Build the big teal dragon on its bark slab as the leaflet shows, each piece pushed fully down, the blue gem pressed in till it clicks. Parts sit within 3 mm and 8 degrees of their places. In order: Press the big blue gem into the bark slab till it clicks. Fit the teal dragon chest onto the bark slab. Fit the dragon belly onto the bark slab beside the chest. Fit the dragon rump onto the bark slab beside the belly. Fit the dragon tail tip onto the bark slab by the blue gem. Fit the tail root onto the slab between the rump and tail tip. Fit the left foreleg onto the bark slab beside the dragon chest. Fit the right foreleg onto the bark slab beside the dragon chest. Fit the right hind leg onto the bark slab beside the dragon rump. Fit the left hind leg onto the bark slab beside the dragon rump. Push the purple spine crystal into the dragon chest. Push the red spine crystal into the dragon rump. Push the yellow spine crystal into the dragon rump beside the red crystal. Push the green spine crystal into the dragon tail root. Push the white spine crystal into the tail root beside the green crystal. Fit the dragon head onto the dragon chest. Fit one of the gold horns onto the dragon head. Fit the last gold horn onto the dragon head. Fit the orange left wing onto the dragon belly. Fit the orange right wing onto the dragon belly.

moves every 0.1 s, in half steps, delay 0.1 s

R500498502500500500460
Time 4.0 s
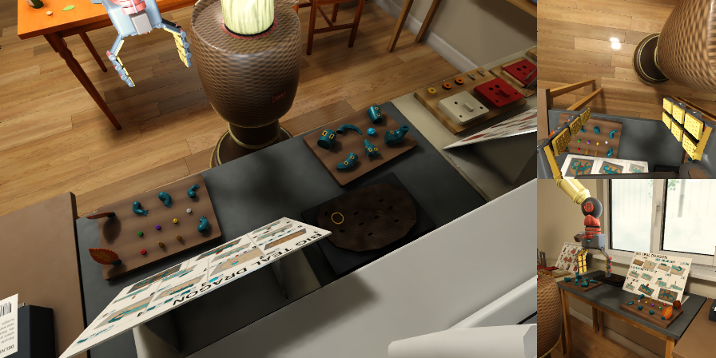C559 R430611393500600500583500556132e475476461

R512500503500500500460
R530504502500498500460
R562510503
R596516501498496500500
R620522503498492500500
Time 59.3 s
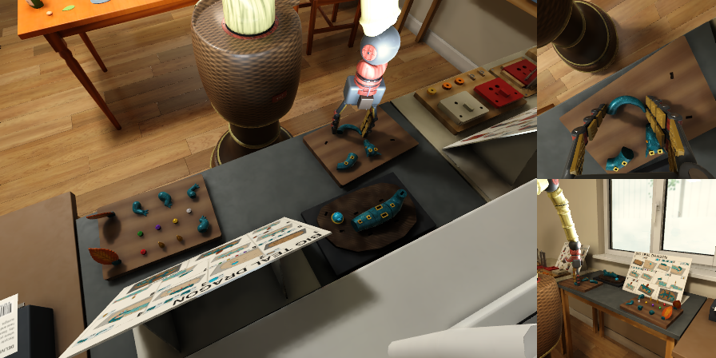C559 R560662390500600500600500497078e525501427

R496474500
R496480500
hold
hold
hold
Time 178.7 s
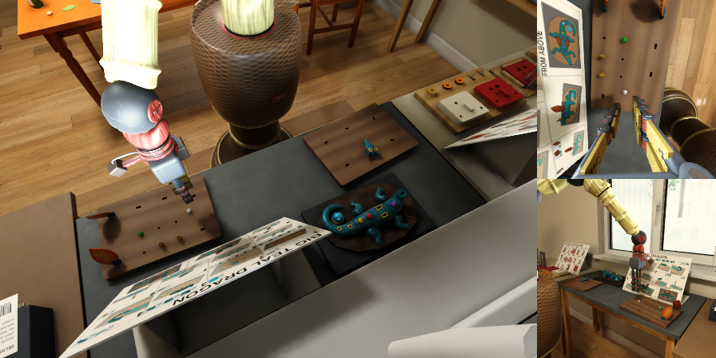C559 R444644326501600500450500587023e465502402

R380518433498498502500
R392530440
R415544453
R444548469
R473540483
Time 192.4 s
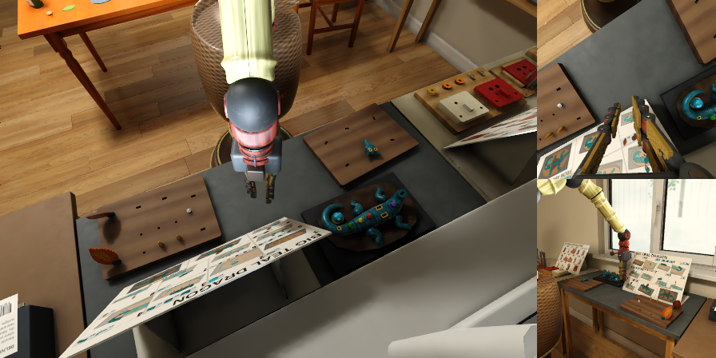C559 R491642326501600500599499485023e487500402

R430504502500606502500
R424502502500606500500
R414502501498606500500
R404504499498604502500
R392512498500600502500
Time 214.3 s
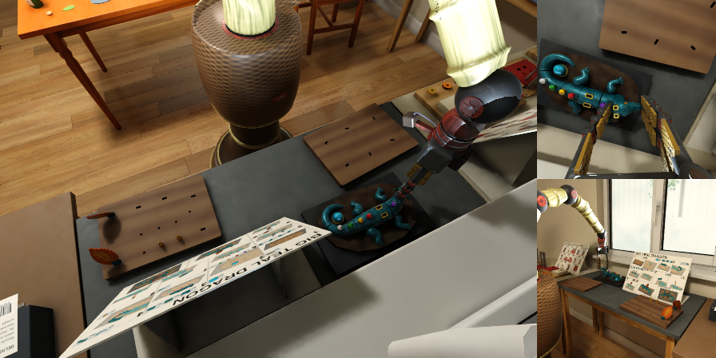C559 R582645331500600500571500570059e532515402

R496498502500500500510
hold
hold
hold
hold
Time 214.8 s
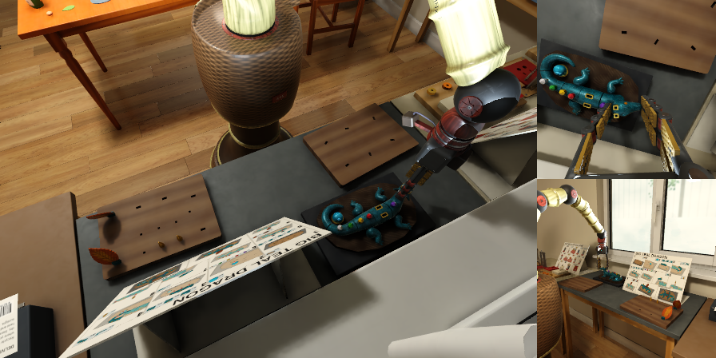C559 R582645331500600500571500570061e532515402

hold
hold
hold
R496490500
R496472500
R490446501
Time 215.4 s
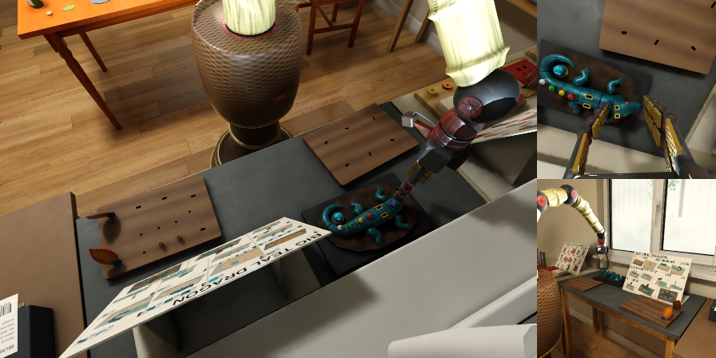C559 R582645331500600500571500570069e532514402

R472416502
R440406505500500500460
R402426507500500500460
R374460509502500500460
R362490510
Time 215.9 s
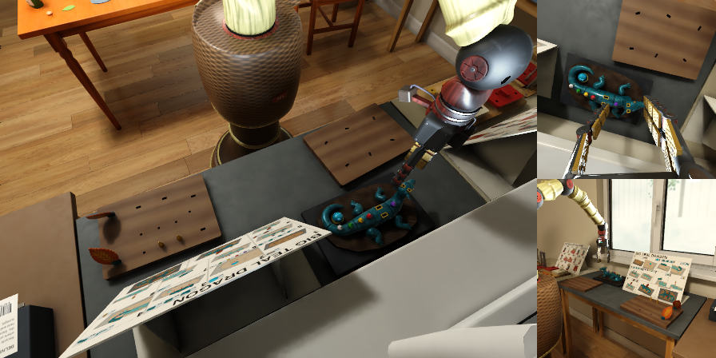C559 R572627332500600499571501570069e523502408

R362502508
R360510508500500502460
R360508504500500502466
R360508500
R361510492
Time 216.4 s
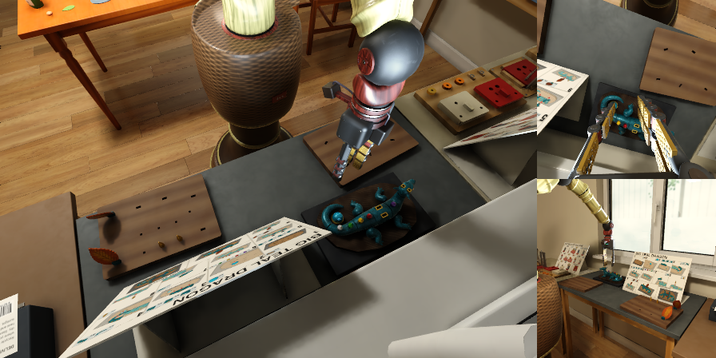C559 R537628334501600500571500571041e506494412

R363512484
R365512478
R364510470500498502500
R366510463
R367510457
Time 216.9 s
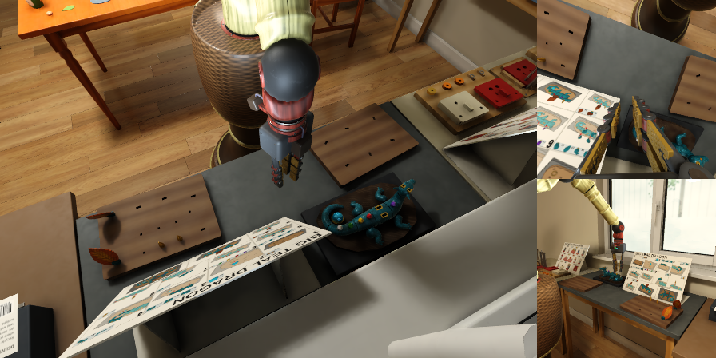C559 R503631329501600500571499571024e491494409

R371510453
R373510449
R373512447
R373512445
R377520447
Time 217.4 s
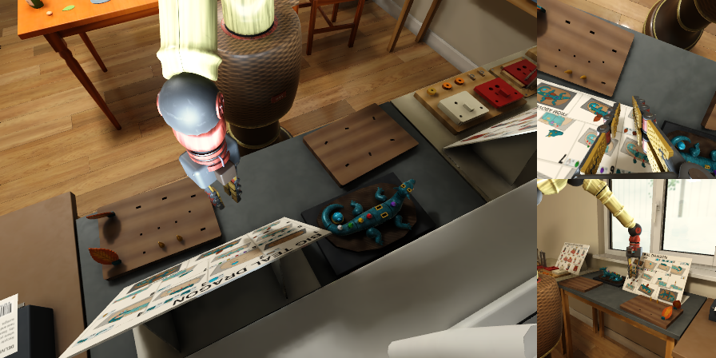C559 R470634317501600501570499571024e476501400

R385538448
R401556457
R430570472
R461568482
R486552493
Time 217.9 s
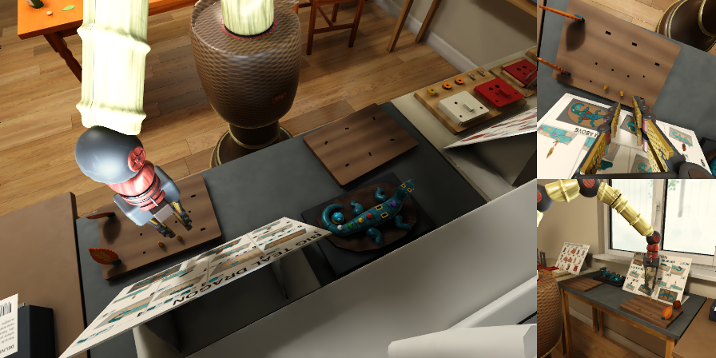C559 R444645305501600501570498571024e463514388

R496530500
R498510502
hold
hold
hold
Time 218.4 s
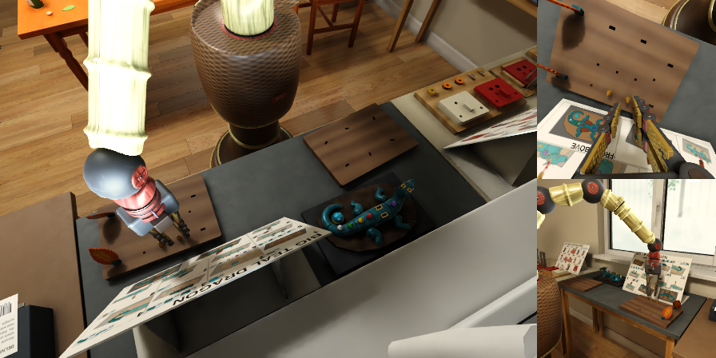C559 R441653304500600500570500571024e461519385

hold
hold
R504496504
hold
hold
hold
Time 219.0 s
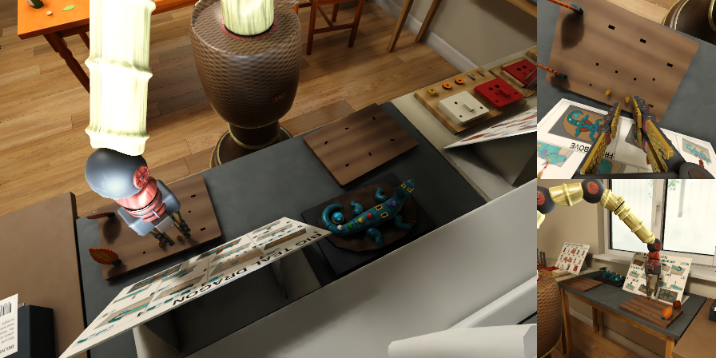C559 R442653305500600500570500571024e461519385

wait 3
R502504504
R502514504
R502526504
R502528502
R502524502
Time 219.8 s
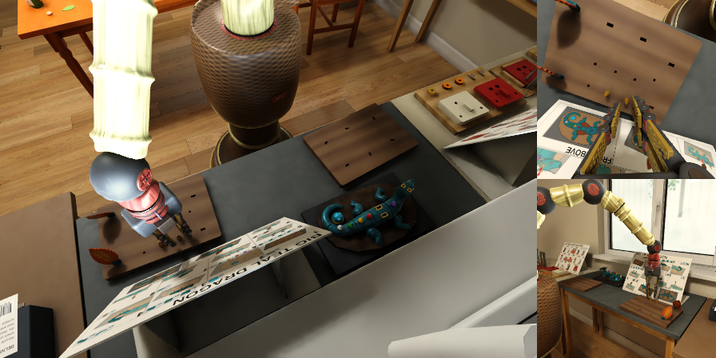C559 R442657305500600500570500571024e461521384

R500514502
R500504504
hold
hold
R500496502500500500476
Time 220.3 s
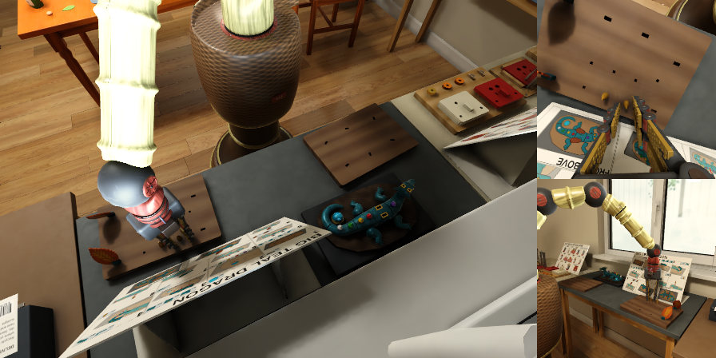C559 R442661305500600500570500571024e461524383

hold
R500498502
hold
hold
hold
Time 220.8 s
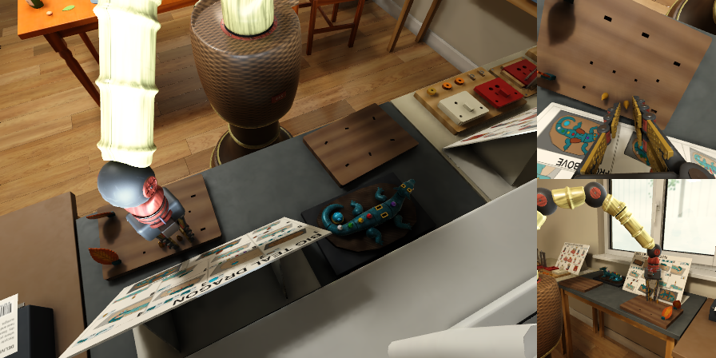C559 R442661305500600500570500571022e461524383

hold
hold
hold
hold
hold
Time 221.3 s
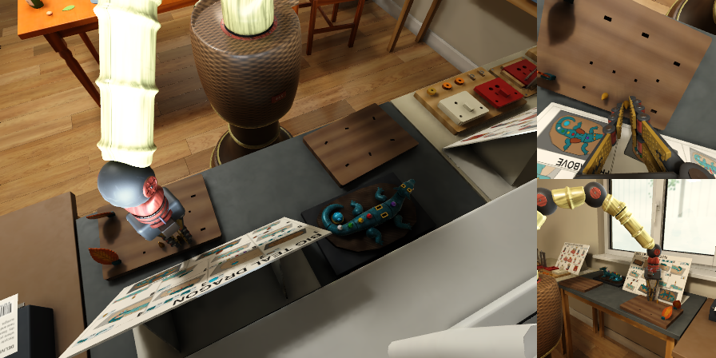C559 R442661305500600500570500571011e461524383

R500490502
R500484502
R500476502
R502476504
hold
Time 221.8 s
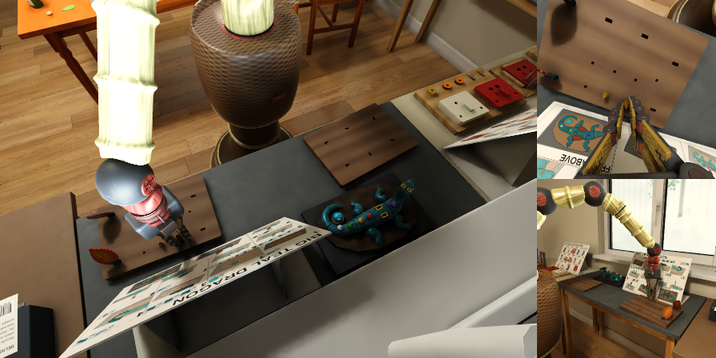C559 R442659305500600500570500571010e461523384

R500492502
R500496502
hold
hold
hold
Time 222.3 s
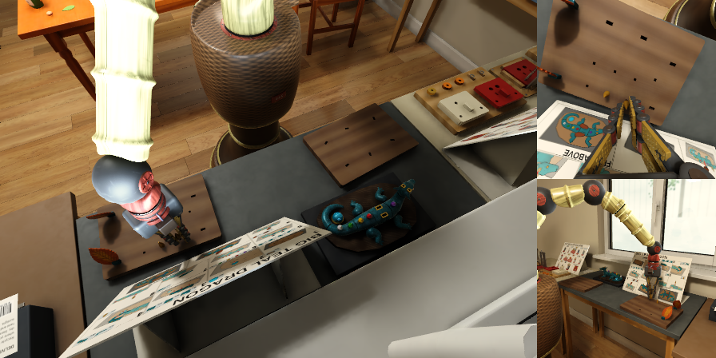C559 R442657305500600500570500571010e461522384

R508478506
R523460509
R559444519
R598446533500498500500
R624454539
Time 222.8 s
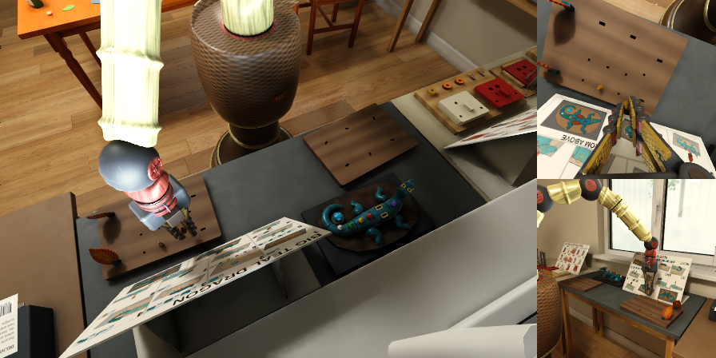C559 R453649308500600499570500571010e468513389

R633466543
R633474545
R633476543502498498500
R634474541
R636476540502498498500
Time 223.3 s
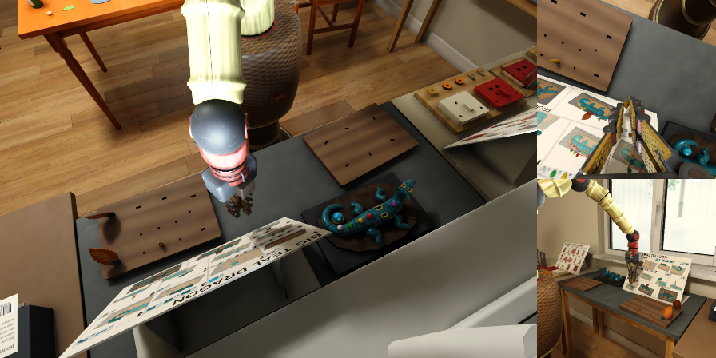C559 R483643317499600499569501572010e481505396

R638476536
R638476532502498498500
R640474528502496498500
R640476526
R641478520500498498500
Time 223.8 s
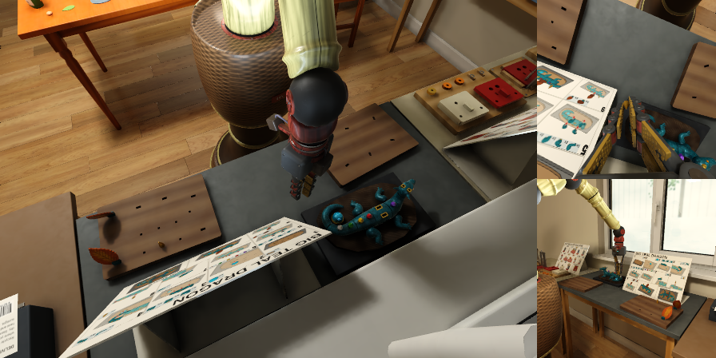C559 R518637325499600500568500574010e498500403

R641478516500498498500
R643476510
R643476506
R640478504500498498500
R636482502
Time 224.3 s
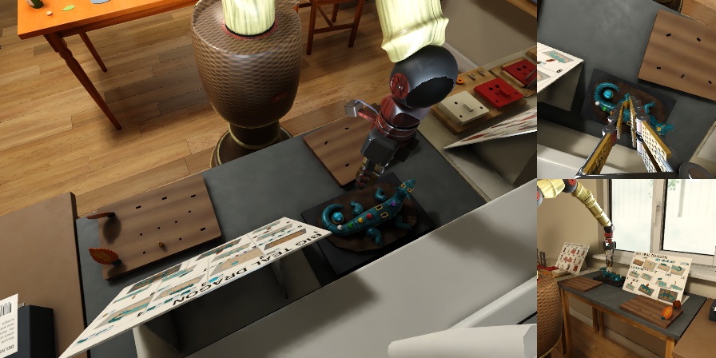C559 R554632328499600500567500574010e514502405

R620492501
R600504500
R560516503
R524520501
R502514500
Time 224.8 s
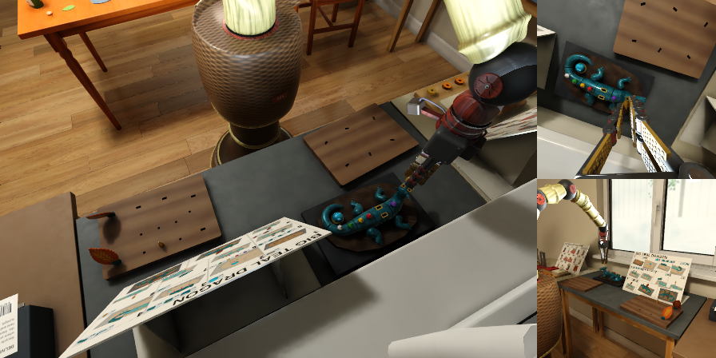C559 R580633328499600500566500575010e529509403

R496504500
hold
hold
hold
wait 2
R494496498
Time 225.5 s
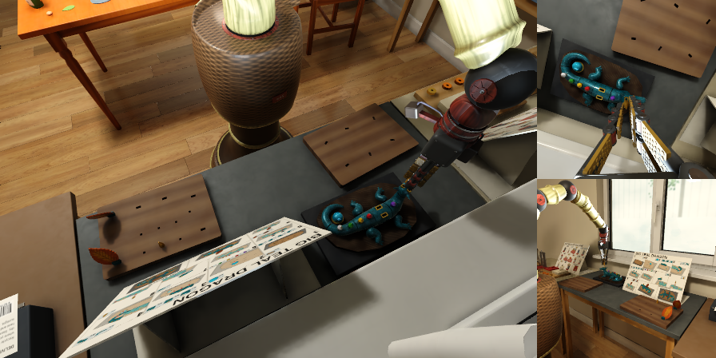C559 R580634328500600500566500575010e529510403

hold
hold
hold
hold
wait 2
R496496502498500500500
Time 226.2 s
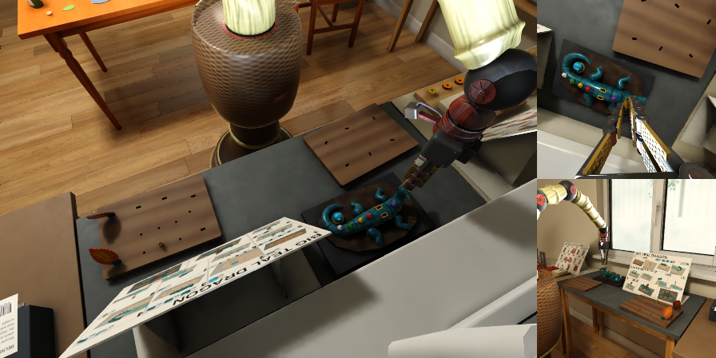C559 R579634328500600500566500575010e529510403

R498498504496500504500
R498498508492500506500
R498498508490500509500
R498500506492500506500
R498504504
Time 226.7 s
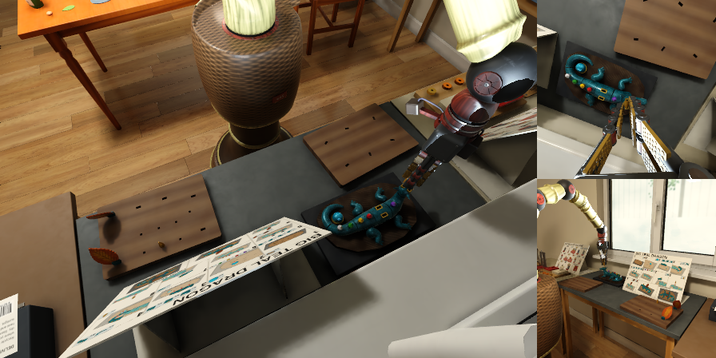C559 R579634329495600494566507575010e530509405

R498508502
R496508500
R496508500
R496508500
R498508502
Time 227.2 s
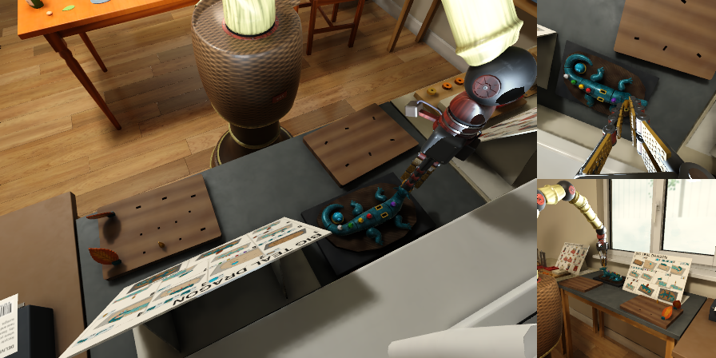C559 R579637329495600494566508575010e531510405

R498508502
R498506500
R496506500
R496508500
R498514502
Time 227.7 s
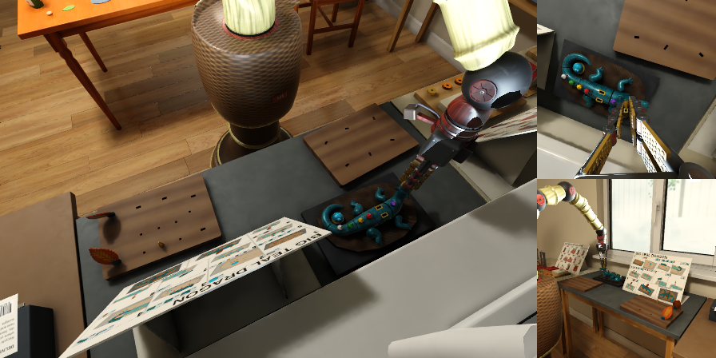C559 R579639329495600494566508575010e531511404

R498498500
hold
hold
hold
hold
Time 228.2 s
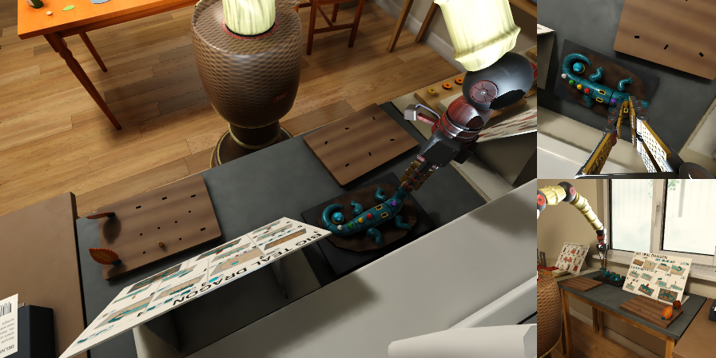C559 R579639329495600494566508575010e532511404

hold
R496498500
R494498498500500500510
R494498498500500500508
hold
hold
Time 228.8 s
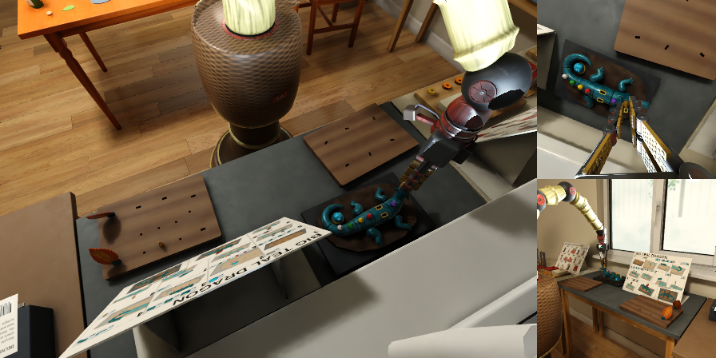C559 R579639329495600494566508575010e531511404

R496498500
hold
R496492500
R498476502
R496454504500500500505
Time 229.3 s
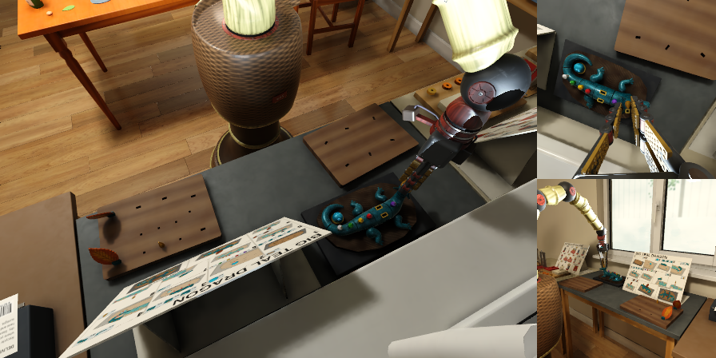C559 R579639329494600494566508575019e531511404

R480420505
R454404505
R414420499500504498500
R378458497502506498500
R357494494502508500500
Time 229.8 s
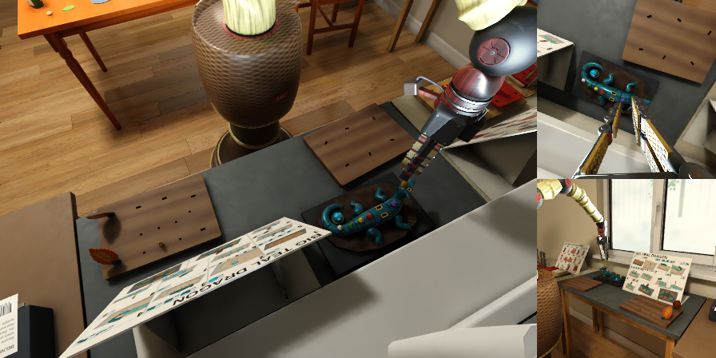C559 R571622329495600494567508574024e523500410

R355508494502510500500
R357516492502512500500
R357516490502512500500
R357518486502514500500
R359516480502516500500
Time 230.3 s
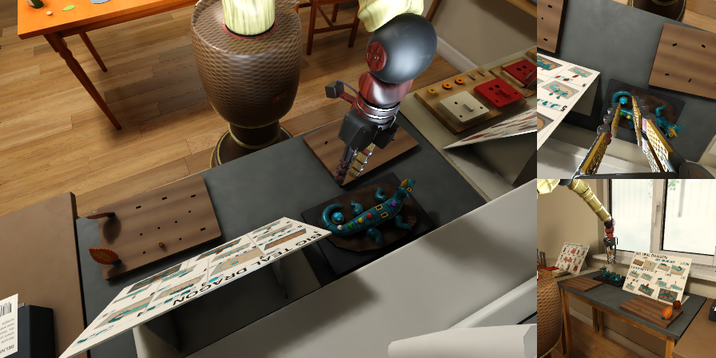C559 R535624327496600496573505568024e506494411

R360516476502518500500
R362518474502520500500
R362518470502520500500
R362518468502520500500
R364516464500520498500
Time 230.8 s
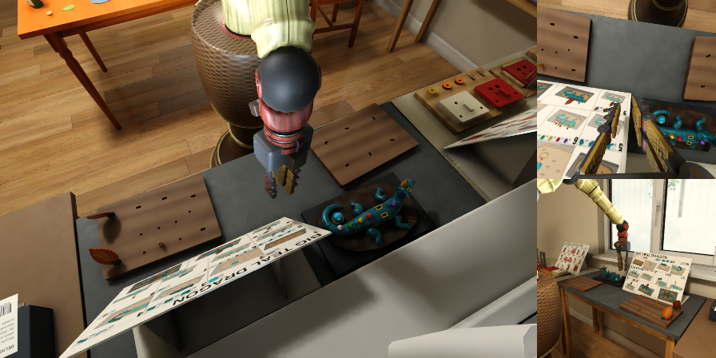C559 R500629321498600499583502556024e491496405

R366518463500518500500
R366516461500516500500
R368516461500514500500
R368516459500512500500
R368520459500510500500
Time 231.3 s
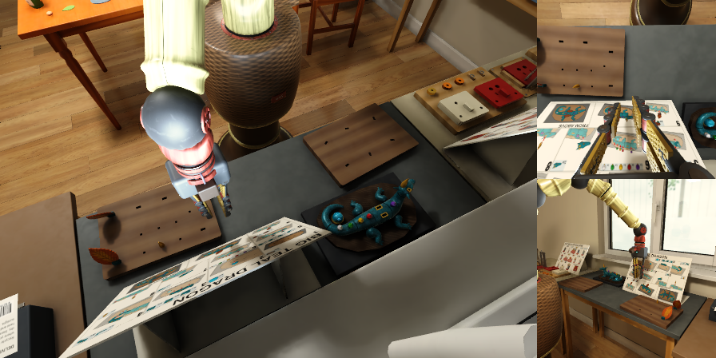C559 R465634311500600500590500543024e474504396

R372532461498508502500
R380546465498506502500
R410562473498504502500
R441568481
R474558493
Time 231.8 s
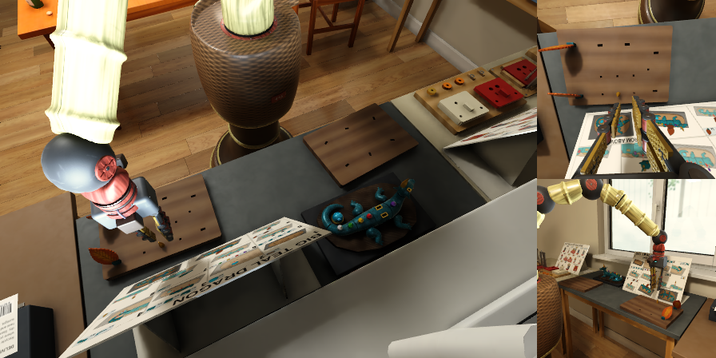C559 R433646301501600501593498537024e457521384

R490536499
R500514502
hold
hold
hold
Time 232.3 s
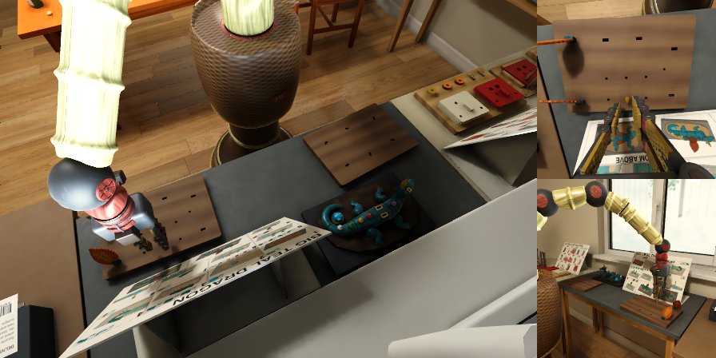C559 R431654300500600500593500537024e455524383

hold
R504498502
R504496504
R504496504
hold
hold
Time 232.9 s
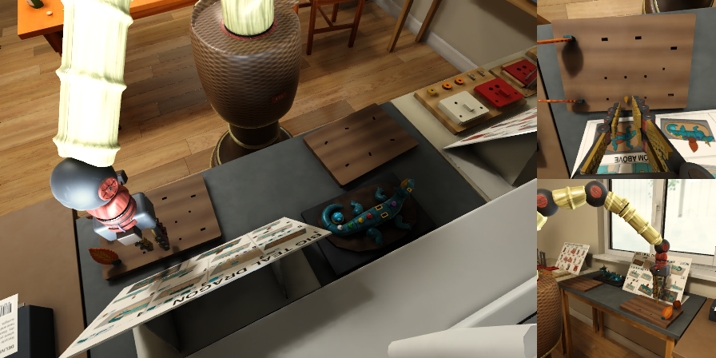C559 R431654300500600500593500537024e456524383

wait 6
R500496504
hold
hold
hold
R500504504
R500512504
R500524504
R500528502
